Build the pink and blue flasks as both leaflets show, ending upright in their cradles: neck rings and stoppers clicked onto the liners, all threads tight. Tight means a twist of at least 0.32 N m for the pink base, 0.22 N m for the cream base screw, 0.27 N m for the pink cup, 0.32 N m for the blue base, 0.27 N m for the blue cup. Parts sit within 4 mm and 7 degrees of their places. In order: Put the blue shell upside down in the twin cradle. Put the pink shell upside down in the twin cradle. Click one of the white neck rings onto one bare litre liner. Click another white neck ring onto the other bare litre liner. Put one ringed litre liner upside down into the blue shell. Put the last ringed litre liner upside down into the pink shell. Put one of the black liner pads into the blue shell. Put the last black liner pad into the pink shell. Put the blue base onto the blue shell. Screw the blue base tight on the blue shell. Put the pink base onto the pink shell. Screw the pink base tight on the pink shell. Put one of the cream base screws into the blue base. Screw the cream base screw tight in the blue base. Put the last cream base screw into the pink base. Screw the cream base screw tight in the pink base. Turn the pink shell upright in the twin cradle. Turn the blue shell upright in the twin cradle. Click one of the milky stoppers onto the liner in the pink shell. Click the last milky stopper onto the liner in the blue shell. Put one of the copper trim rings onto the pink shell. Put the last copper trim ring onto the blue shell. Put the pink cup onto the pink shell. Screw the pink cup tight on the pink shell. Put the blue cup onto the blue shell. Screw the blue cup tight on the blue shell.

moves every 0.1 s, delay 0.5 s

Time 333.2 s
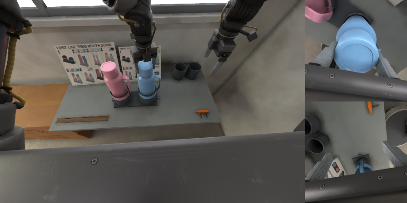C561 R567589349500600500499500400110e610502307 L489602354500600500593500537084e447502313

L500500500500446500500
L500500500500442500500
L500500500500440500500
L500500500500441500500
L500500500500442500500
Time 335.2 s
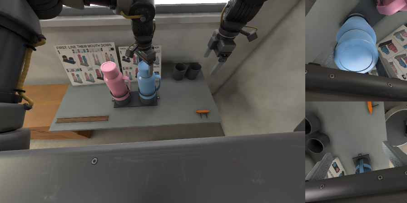C561 R567589349500600500499500400110e610502307 L489602354500600500439500579078e440514320

L500501499500547500500
L500501499500544500500
L500502498500537500500
L501501497499523500500
hold
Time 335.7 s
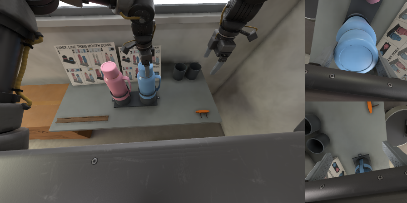C561 R567589349500600500499500400110e610502307 L489602354500600500484500599078e441511319

hold
hold
L504501495500502500521
L504500495500501500500
hold
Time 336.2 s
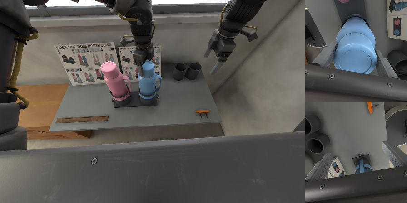C561 R567589349500600500499500400110e610502307 L489602355500600501544499590079e443507317

hold
hold
hold
hold
hold
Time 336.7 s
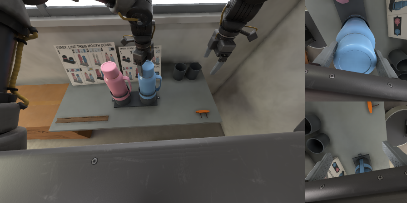C561 R567589349500600500499500400110e610502307 L489602354500600501544499590079e443507316

L499500500
hold
hold
L500492500
L498482499500500500510
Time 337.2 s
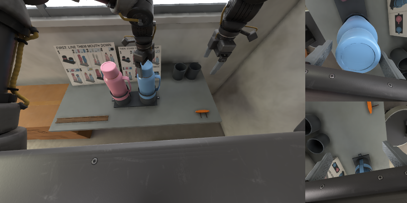C561 R567589349500600500499500400110e610502307 L490602354500600501546500589100e443507317

L491473496
L480469491
L467473486e466475485
L457481482e458478485
L452485481e454482484
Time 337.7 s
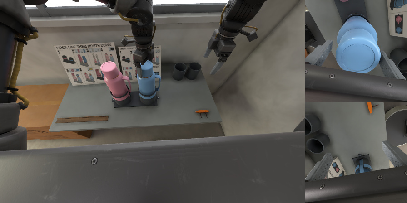C561 R567589349500600500499500400110e610502307 L489601354500600500546500589100e443506316

L454487482e456485483
L462489485
L473491488
L486496493
L495499498
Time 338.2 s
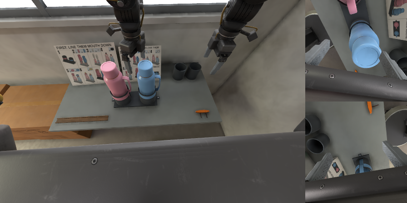C561 R567589349500600500499500400110e610502307 L477588349500600501546499589110e430495310

hold
hold
hold
hold
hold
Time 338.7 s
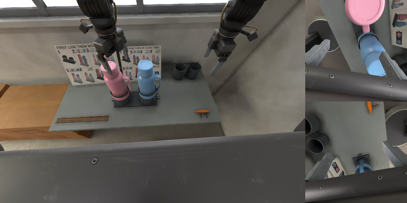C560 R567588349500600500499500400110e610502307 L460583342500600501546499589110e414490303

hold
hold
hold
hold
hold
